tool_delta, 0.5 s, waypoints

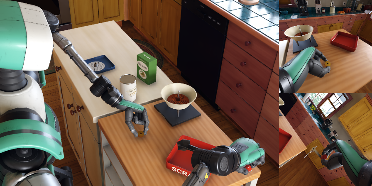R 290 725 629, 42 90 12, 60 -38 70, 10, tips 14 32 124, 23 58 126, 6 57 125, -10 43 56, -22 41 51. L 5 896 934, 21 81 -55, -94 0 -35, 8, tips 16 -31 124, 16 -62 125, 7 -45 63, -10 -43 56, -22 -42 51. Base. Camera 922, 0 61 79, 100 0 0

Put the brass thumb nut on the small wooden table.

R500500500500500500490t505526490i497484494m499489495r500500500l500500500 L494502506500529500492t501484495i502516494m500500500r500500500l501501501 B500500500
